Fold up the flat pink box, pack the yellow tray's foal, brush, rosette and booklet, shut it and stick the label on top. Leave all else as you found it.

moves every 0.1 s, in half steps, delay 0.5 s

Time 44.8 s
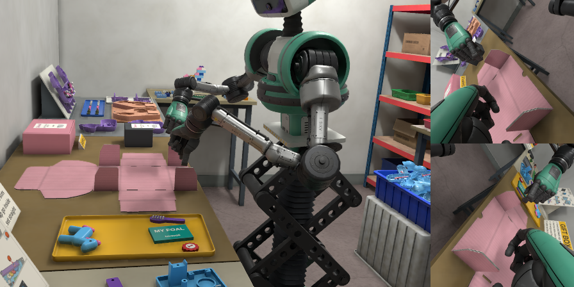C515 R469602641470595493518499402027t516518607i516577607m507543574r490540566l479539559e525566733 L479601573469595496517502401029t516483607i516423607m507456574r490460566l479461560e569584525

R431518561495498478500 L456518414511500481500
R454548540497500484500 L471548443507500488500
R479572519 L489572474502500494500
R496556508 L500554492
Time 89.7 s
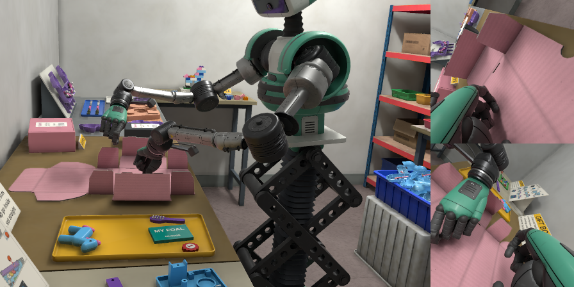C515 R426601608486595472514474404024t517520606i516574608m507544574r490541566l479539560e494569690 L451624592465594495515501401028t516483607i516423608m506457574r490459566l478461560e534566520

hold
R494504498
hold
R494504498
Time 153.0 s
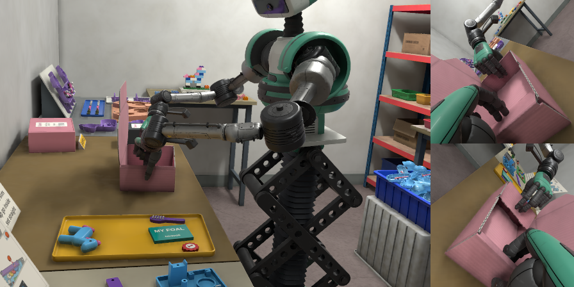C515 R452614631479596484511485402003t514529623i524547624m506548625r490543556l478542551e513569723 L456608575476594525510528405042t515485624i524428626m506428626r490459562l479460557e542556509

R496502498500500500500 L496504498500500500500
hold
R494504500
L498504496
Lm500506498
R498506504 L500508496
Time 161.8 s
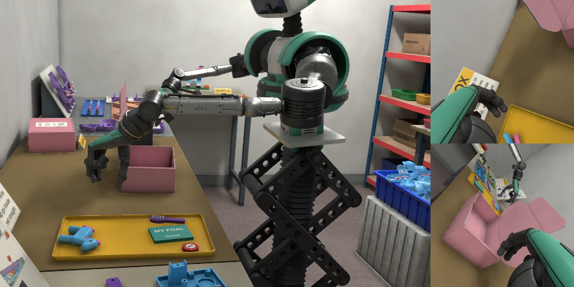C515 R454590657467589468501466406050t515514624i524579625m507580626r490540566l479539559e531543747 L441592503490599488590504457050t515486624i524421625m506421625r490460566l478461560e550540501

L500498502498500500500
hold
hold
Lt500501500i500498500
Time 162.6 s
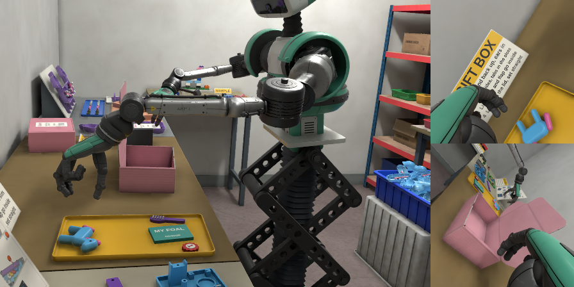C515 R454590657467589468501466406050t515514624i524579625m507580626r490540567l479539559e531543747 L433593486497599484599501484050t515486624i524421625m506421625r490460566l478461560e540541505

Lm501507475
Lm500503490
Lm500500495
hold
hold
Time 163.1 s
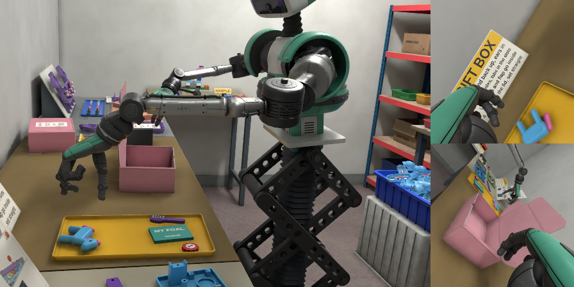C515 R454590657467589468501466406050t515514624i524579625m507580626r490540566l479539559e531543747 L433593486497599483599501484059t515501625i519405626m505448604r490460566l478461560e540541505

Lm500500499
hold
hold
hold
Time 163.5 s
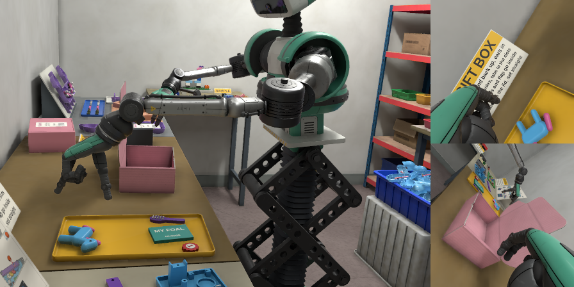C515 R453590657467589468501466406050t515514624i524579625m507580626r490540567l479539559e531543747 L433593486497599483599501484071t515512623i516396624m506457577r490460566l478461560e540541505

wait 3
L500524498t500491501i499504501
L500548494t500486501i499510501
L500562494t500486499i500512501e490514508
L498554492t500489493i500509498
L500534496t500488486i500509490
Lt501489485i501511483
Lt500495491i501510485
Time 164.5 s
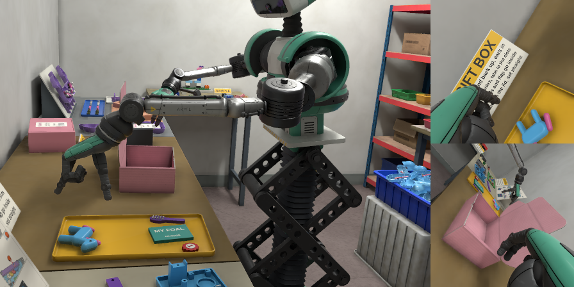C515 R453590657467589468501466406050t515514624i524579625m507580626r490540567l479539559e531543747 L433594486497599483599501484068t515510624i515398625m506456574r490460566l478461560e540542505

Lt500497495i500503492
Lt500499500i500499501
Lt500495499i500503501m500500498r500500498l501500499
Lt500499500i500501499m500501500r500500499l501500500
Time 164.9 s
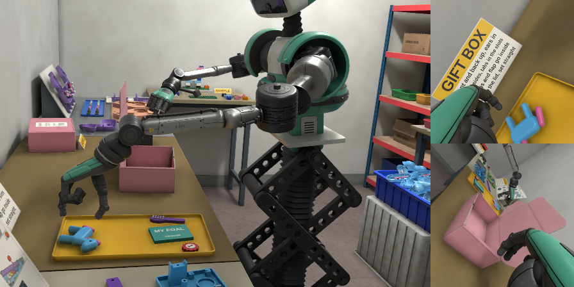C515 R453590657467589468501466406050t515514624i524579625m507580626r490540567l479539559e531543747 L432605485497599484599500484041t515491617i515413623m506456574r490460566l478461560e538545507

Lt500497499i500504497m500500499r500500499l501500499
L502498500t500502499i500499498m500500501r500500501l500500501
Li500499500
Lt500502500
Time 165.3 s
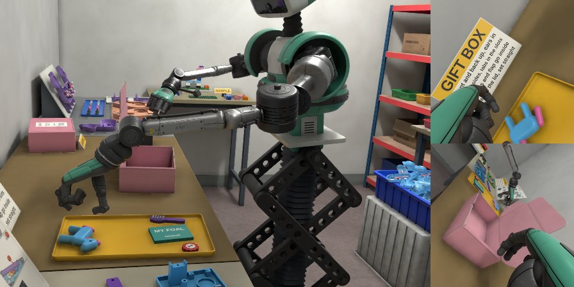C515 R453590657467589468501466406050t515514624i524579625m507580626r490540567l479539559e531543747 L433605485497599483599501484031t516484607i516422608m506456574r490460566l478461560e538545507

L500500500
L500514500
L500542498
L500562498
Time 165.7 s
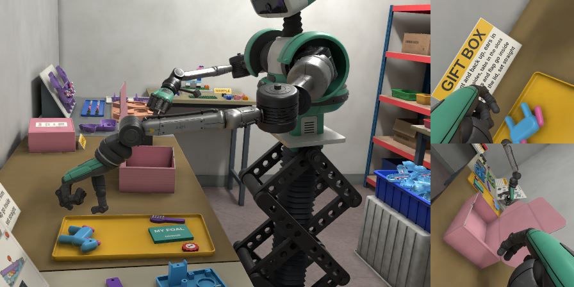C515 R453590657467589468501466406050t515514624i524579625m507580626r490540567l479539559e531543747 L433605485497599483599501484027t516482607i516424607m506456574r490460566l479461559e538545507

L500570500
L500560500
L502544500
L502524500
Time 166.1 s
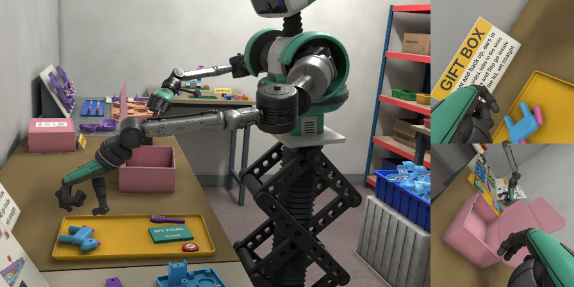C515 R453590657467589468501466406050t515514624i524579625m507580626r490540567l479539559e531543747 L433607485497599483599500484029t516484607i516423608m506456574r490460566l478461560e538545507

hold
hold
L500504500
hold
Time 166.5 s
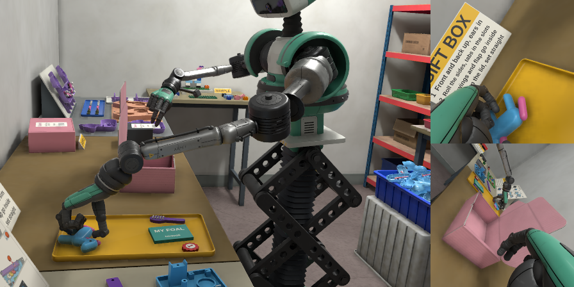C515 R453590657467589468501466406050t515514624i524579625m507580626r490540567l479539559e531543747 L433621484497599484599500484029t516484607i516423608m506456574r490460566l478461560e535551511

hold
Lt501495500i501505500
L502502500
L502500500t501495500i501505500
Li500505500
Li500505500
Lt500498500i500501500
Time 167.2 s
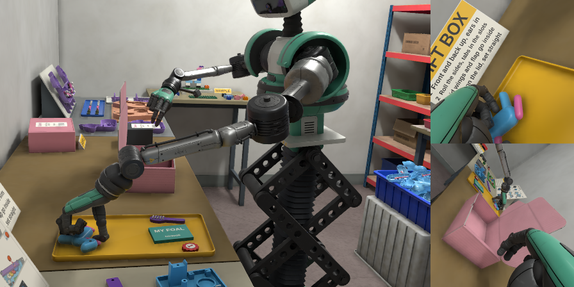C515 R454590657467589468501466406050t515514624i524579625m507580626r490540567l479539559e531543747 L433622484497599483599501484029t516484607i516423608m506457573r490460566l478461560e534552512

Lt500497499
Lt500496500i500499500
Lt500496500
Lt500499500i500501500
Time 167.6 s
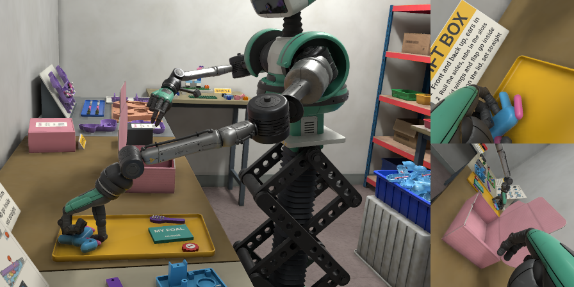C515 R453590657467589468501466406050t515514624i524579625m507580626r490540566l479539559e531543747 L433622484497599483599501484021t517478607i517429608m506456574r490460566l478461560e534552511

Lt500499499i500503499r500500499l500500499
Lt500497498i501506498m500500497r500500497l501500497
Lt500495498i501507497
Lm500500497r500500497l501499497
Lt501494498i501506498m500500497r500500497
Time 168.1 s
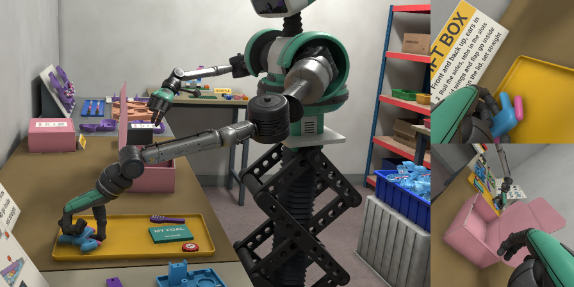C515 R454590657467589468501466406050t515514624i524579625m507580626r490540567l479539559e531543747 L433622484497599483599500484017t517474607i517430608m506456574r490460566l478461560e534552511

L500500500m500500497r500500497l500500498
Lm500500497r500500497l500500498
L498502500m500500497r500499497l500500498
hold
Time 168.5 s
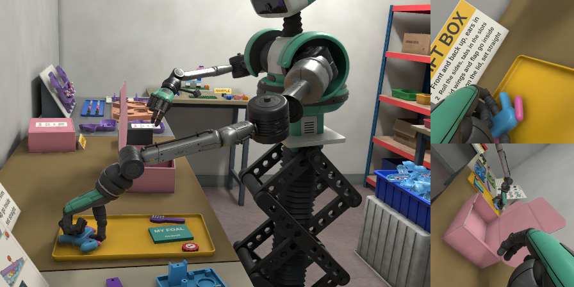C515 R453590657467589468501466406050t515514624i524579625m507580626r490540567l479539559e531543747 L433622484497599483599500484015t517474606i517432607m506456571r490460564l479461557e534552511

Lt500495499m500500497r500499497l500499498
hold
L500502500
Lm500499498r500499499l500499499
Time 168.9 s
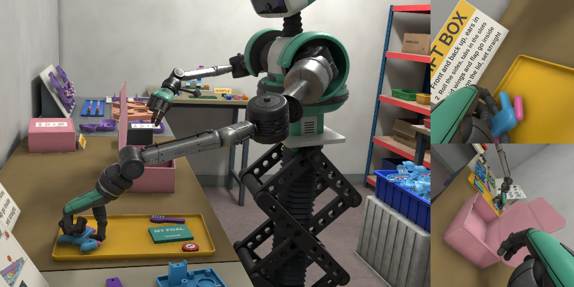C515 R453590657467589468501466406050t515514624i524579625m507580626r490540567l479539559e531543747 L433623484497599483599500484015t517474606i517432607m506456567r490460560l479460554e534552512

hold
hold
Lr500498499
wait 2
L500492500
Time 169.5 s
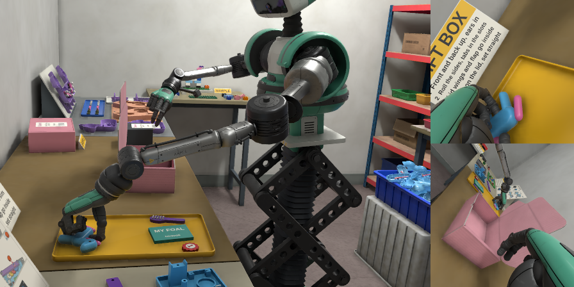C515 R454590657467589468501466406050t515514624i524579625m507580626r490540567l479539559e531543747 L433623484497599483599500484015t517473606i517432607m506456564r490459557l478459552e534552512

L502480502
L502446508
L503414518500498500500
L510404536500494500500
L520420553500490500500
L533448573500486500500
L542472588502484498500
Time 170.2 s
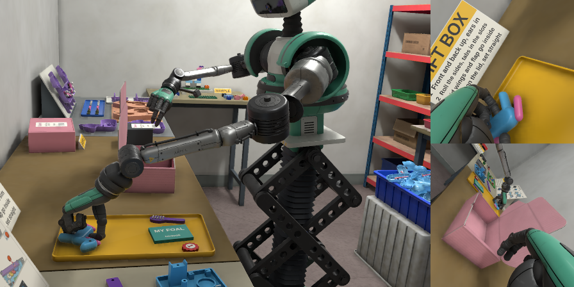C515 R453590657467589468501466406050t515514624i524579625m507580626r490540566l479539559e531543747 L433621485497599483599500484015t517474606i517432607m506455563r490457556l478458551e535551511

L545488598502482498500
L545494600502482498500
L547496600500482500500
L547494600500482500500e508496498
